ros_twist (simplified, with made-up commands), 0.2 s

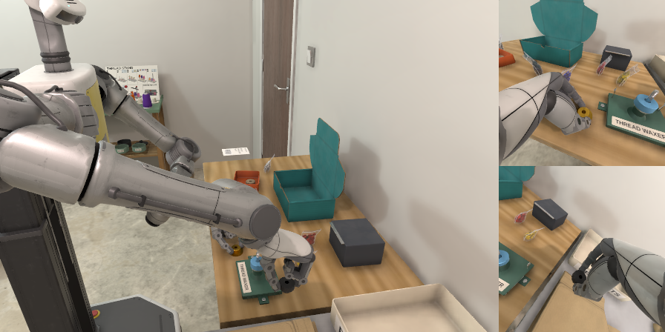R 474 -536 152, 0 1 -100, 100 -9 0, 14, tips 15 30 134, 17 72 135, 7 49 68, -11 46 60. L 447 -235 19, 29 -57 -77, -90 -44 -1, 11, tips 15 -31 134, 17 -69 135, 7 -47 77, -11 -43 69. Base. Camera 260 -990 636, 27 87 -42, 95 -30 -1

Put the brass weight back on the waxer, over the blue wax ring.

right_twist: {linear: {x: 0.000, y: 0.000, z: 0.000}, angular: {x: 0.00, y: 0.00, z: 0.00}}
right_gripper: {position: 0.000}
right_thumb: {thumb_x: 0.000, thumb_y: 0.000, thumb_z: 0.000}
right_index: {index_x: 0.000, index_y: 0.000, index_z: 0.000}
right_middle: {middle_x: 0.000, middle_y: 0.000, middle_z: 0.000}
right_ring: {ring_x: 0.000, ring_y: 0.000, ring_z: 0.000}
left_twist: {linear: {x: 0.000, y: 0.001, z: 0.014}, angular: {x: 0.00, y: 0.00, z: 0.00}}
left_gripper: {position: 0.000}
left_thumb: {thumb_x: 0.002, thumb_y: 0.015, thumb_z: 0.008}
left_index: {index_x: -0.002, index_y: -0.014, index_z: 0.008}
left_middle: {middle_x: 0.000, middle_y: 0.000, middle_z: -0.007}
left_ring: {ring_x: 0.000, ring_y: -0.001, ring_z: -0.012}
cmd_vel: {linear: {x: 0.000, y: 0.000}, angular: {z: 0.00}}
